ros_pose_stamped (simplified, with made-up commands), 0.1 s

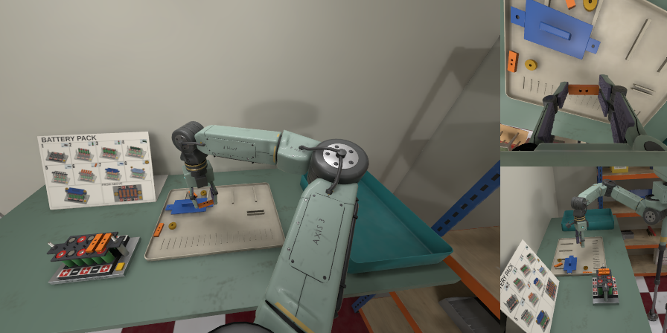R 682 97 112, 0 -1 -100, 32 -95 1, 51. Base. Camera 243 -11 561, 81 -10 -58, -12 -99 0
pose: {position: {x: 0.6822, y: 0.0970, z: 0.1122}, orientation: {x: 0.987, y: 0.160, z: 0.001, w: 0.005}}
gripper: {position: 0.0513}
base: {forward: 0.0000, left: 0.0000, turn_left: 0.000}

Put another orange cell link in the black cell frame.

pose: {position: {x: 0.6637, y: 0.1516, z: 0.1212}, orientation: {x: 0.966, y: 0.259, z: -0.002, w: 0.000}}
gripper: {position: 0.0417}
